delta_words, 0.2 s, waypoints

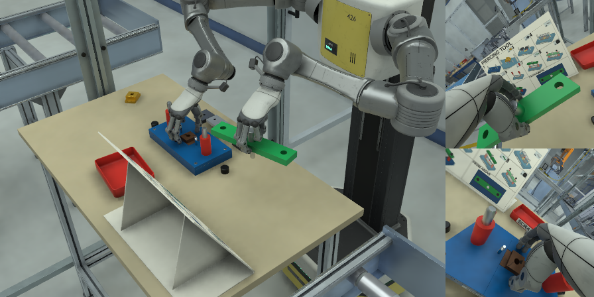R -162 936 1357, 0 100 0, -80 0 -60, 60, tips 12 13 134, 26 89 136, 7 89 136, -11 43 71. L 34 789 1096, 0 100 0, 63 0 78, 41, tips 14 -21 134, 26 -78 135, 7 -79 135, -11 -47 60. Base. Camera 986, -3 59 81, 100 5 0

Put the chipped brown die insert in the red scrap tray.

R right 0 close 5t500503500i500497500m500496500r500500500 L up 2 tipaway 0 close 15t503457484i497523493m498522492r500501500 B500500500
